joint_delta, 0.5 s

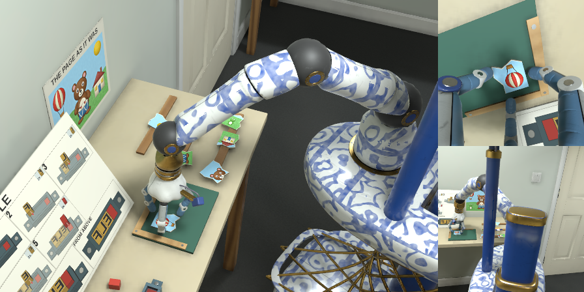R joints -62 50 -9 79 13 48 -15, 370 481 32, 0 8 -100, 46 89 7, 61, tips 0 -39 147, 33 19 147, -34 19 146. Torso joints 503. Camera -217 1093 1164, 41 -56 -72, -78 -63 5

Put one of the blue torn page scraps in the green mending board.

R559405555696666273589484t500507500i493496500m508496499
